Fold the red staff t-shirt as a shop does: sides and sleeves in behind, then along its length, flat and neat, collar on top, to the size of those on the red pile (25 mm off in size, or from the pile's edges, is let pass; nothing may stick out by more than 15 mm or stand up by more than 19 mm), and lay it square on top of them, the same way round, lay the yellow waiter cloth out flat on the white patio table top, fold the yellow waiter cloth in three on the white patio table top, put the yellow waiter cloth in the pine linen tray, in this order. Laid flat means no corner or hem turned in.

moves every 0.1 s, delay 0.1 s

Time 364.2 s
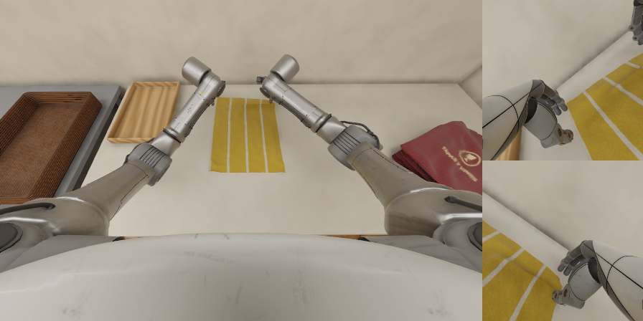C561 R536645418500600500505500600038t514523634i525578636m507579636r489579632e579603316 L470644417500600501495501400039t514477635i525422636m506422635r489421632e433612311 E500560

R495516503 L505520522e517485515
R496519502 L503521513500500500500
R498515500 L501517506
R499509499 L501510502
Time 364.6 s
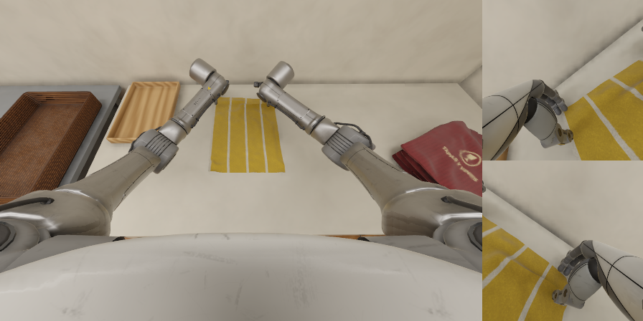C561 R534653420500600500506500600038t514523634i525578636m507579636r489579632e576605315 L471652424500600500495500400039t514477635i525422636m506422635r489421632e439607316 E500560

R500503499 L500505499
L500501499500500500500
R500499498
hold
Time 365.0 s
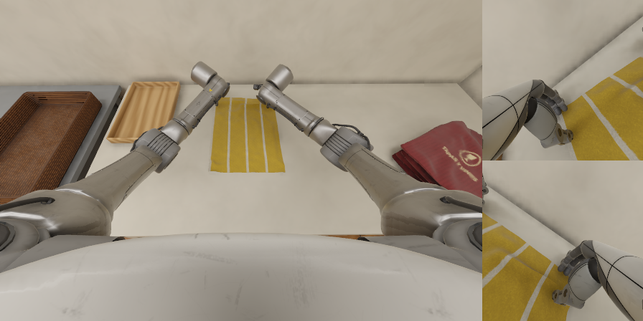C561 R534654420500600500506500600038t514523634i525578636m507579636r489579632e575605315 L471654425500600500495500400039t514477635i525422636m506422635r489421632e440607316 E500560

R500499499
hold
L499499498
hold
L499499498
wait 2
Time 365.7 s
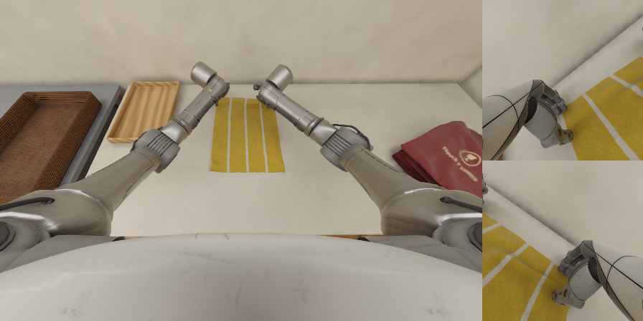C561 R534654420500600500506500600038t514523634i525578636m507579636r489579632e575605315 L471654424500600500495500400039t514477635i525422636m506422635r489421632e439607316 E500560

hold
R500500499
R500501499 L500500499
R500501498 L500501499
R500501498 L500501498
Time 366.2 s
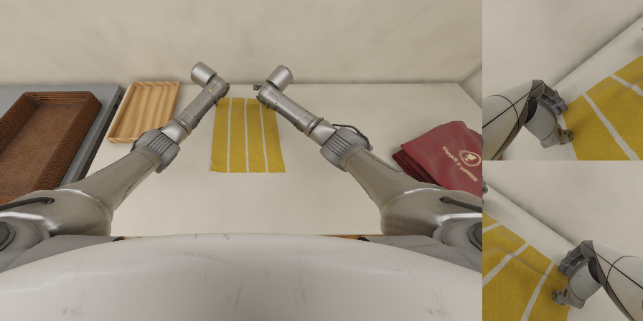C561 R534655420500600500506500600038t514523634i525578636m507579636r489579632e575605315 L471655424500600500495500400039t514477635i525422636m506422635r489421632e439607316 E500560

R500502499 L500501498
R500502499 L500502498
R500503499
Ri500501500
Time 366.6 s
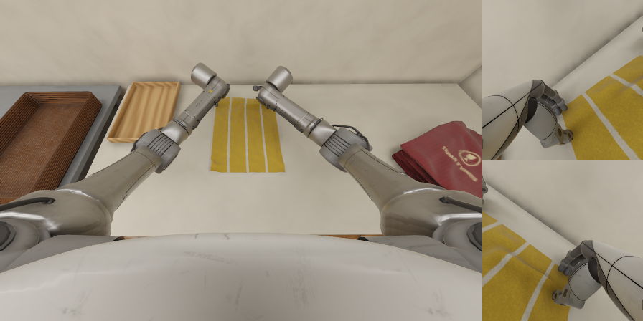C561 R534655420500600501506499600038t514523634i525578636m507578635r489579632e575605316 L471655425500600500495500400039t514477634i525422636m506422635r489421632e440608316 E500560

Li500500499
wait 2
Ri501501500
Lt500500499
Rt501504500i500497500m500496500r500496500 Lt501496500i500502501m500503501r500504500
Rt501505500i500495500m500495500r500494500 Lt501495500i500503501m500505500r500506500
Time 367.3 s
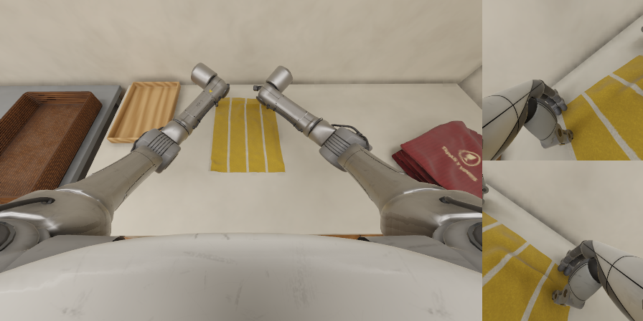C561 R534655420500600501506499600038t514523634i525578635m507578635r489578632e574605316 L471655425500600500495500400038t514476634i525422635m506422635r489422632e440607316 E500560

Rm500495500 Li500504500
Rt501505500i500495500m500495500r500494500 L499502499t501496500i500506500m500505500r500506500
Rt501505500i500495500m500495500r500494500 Lt501496500m500505500r500506500
Ri500495500m500495500r500494500 Li500505500m500505500r500506500
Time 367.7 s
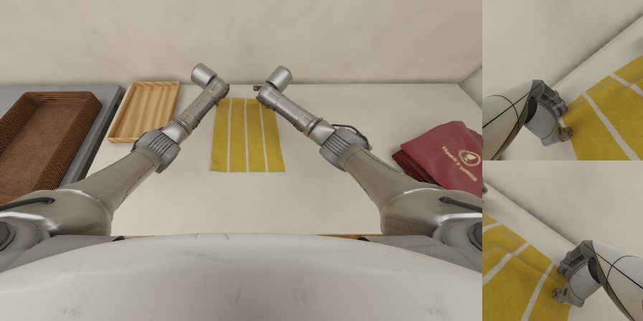C561 R534655420500600500505500600027t515527634i525571635m507571635r489570632e574605316 L471655425500600500495500400027t515471634i525427636m506429635r489430632e440607316 E500560

Rt501505500i500495500m500495500r500494500 Lt501496500i500506500m500505500r500506500
Rt501505500i500495500m500495500r500494500 Lt501496500m500505500r500506500
Rt501506500i500495500m500495500r500494500 L500503498t501496500i500505500m500505500r500506500
Rt501506500i500495500m500495500r500494500 Lt501496500i500506500m500505500r500506500
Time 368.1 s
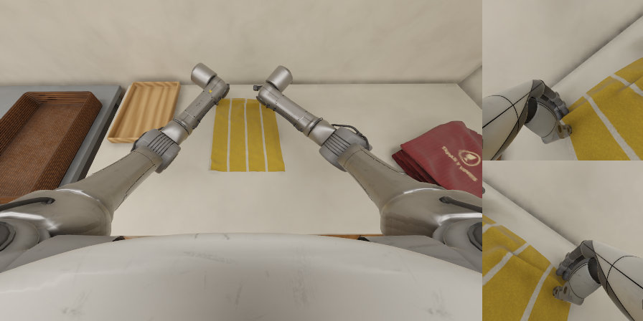C561 R534655420500600500505500600018t515531635i525565636m507565635r489563632e574605316 L471655425500600501495501400016t516466634i525433636m506435635r489437632e440607316 E500560

Rt501507500i500495500m500495500r500494500 Lt501496500m500505500r500506500
Rt501507500i500494500m500494500r500494499 L500502499t501495500i500506500m500505500r500506500
Rt501507500i500494500m500494500r500494499 Lt501495500i500506500m500505500r500506499
Rt501506499i500494499m500494499r500494500 L500503499t501495500i500506500m500505500r500506499
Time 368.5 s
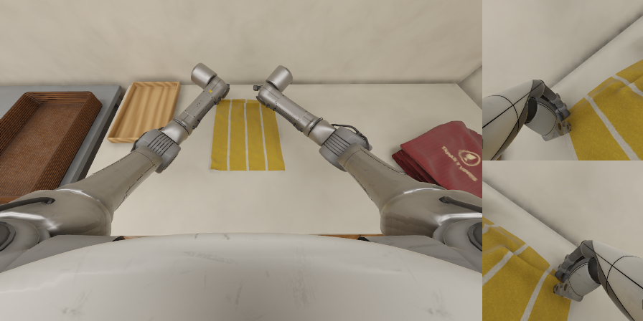C561 R534655420500600500505500600007t516535635i525559636m507558636r489555631e574605316 L471655425500600500495500400005t517461634i525440636m506441636r489445632e440607316 E500560

R500503499t501503499i499493499m500494499 Lt501495500i500506500m500505500
Ri499494499m500494500 Lt501495500i500506500m500505500r500502500
Rt501503499m500498500 L499503498t501494500i500506499m500506500
Rt501512497i499495498m499499499 Lt501494499i499504499m500502499
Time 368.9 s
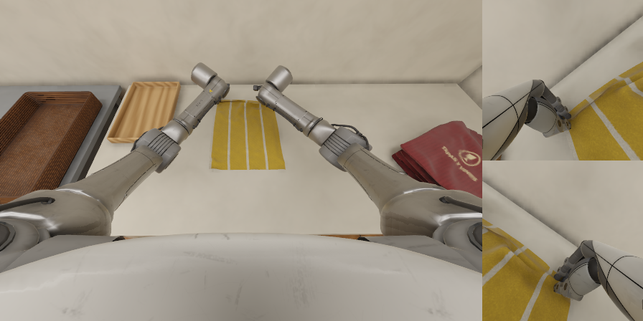C561 R534655420500600500506500600001t516536635i525554636m507552636r489551632e574605316 L471655425500600500495500400000t517460636i526445636m506445636r489449631e440607316 E500560

Rt502521494i498491496m499497497 L499502498t502485495i498509497m500505497
Rt503526491i497489495m499495497 Lt503476491i496514495m499508496
R501503499t503525491 Lt503474490i496515494m499509496
Rt503524491 Lt503475490
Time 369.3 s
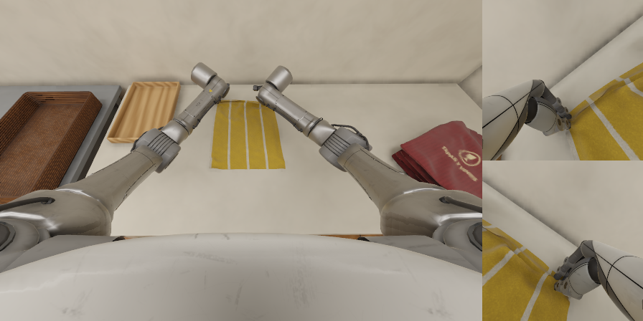C561 R534655420500600501505499600000t517540635i525555636m506553635r489551632e575605316 L471655425500600500495500400000t517458635i526446636m506447636r489449631e440607316 E500560

Rt503523491 Lt503475490
Rt503523491i497487494 Lt503475490
Rt503523491 Lt503475490
R501502499t503523491 L500503498t503475490
Rt502523491 Lt503475490
Rt502523491i495487495 Lt503475490
R500503499t502523491 Lt503475490
Rt502523492 L500502498t503475490
Rt502523491m500494497 Lt503475490
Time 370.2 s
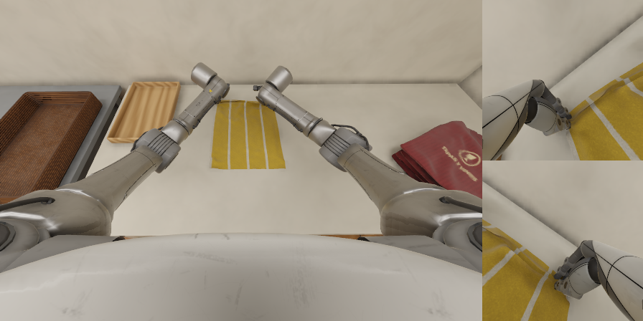C561 R534655420500600501505499600000t517541634i525556636m506553635r489551632e574605316 L471655425500600500495500400000t517458635i526446636m506447636r489449631e440607316 E500560

Rt502523491i497486494 Lt503475490
R501502499t502523491 L500503499t503475490
Rt502523491 Lt503475490
Rt502523491 Lt503475490
